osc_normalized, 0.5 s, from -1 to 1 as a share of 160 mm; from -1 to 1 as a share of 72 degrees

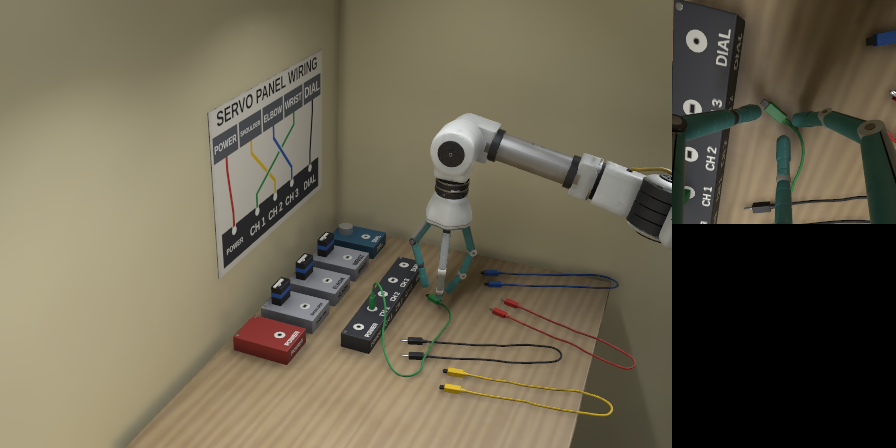R 586 -597 794, 3 -1 -100, -88 47 -3, 30, tips 0 -33 200, 14 8 199, -14 7 199. Base. Camera 503 700 1587, 19 -87 -46, -97 -22 1

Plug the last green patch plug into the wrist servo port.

[0.004, 0.008, 0.000, 0.002, 0.000, -0.072, 0.65, 0.000, 0.000, 0.000, 0.000, 0.000, 0.000, 0.000, 0.000, 0.000, 0.000, 0.000, 0.000]
